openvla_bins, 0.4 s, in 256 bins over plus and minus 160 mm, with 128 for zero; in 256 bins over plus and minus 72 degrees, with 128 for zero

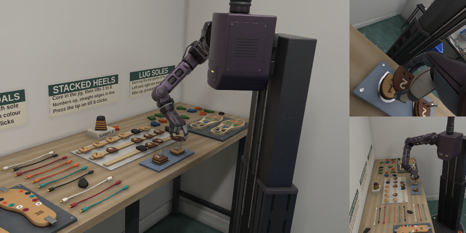R 12 89 1447, -5 95 30, 81 22 -55, 49, tips 13 7 105, 20 68 105, 5 69 105, -8 36 47, -18 35 43. Base. Camera 601, 5 -95 -30

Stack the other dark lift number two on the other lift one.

129 131 129 128 130 128 107 128 128 128 128 128 128 128 128 128 128 128 128 128 128 128 128 128 128
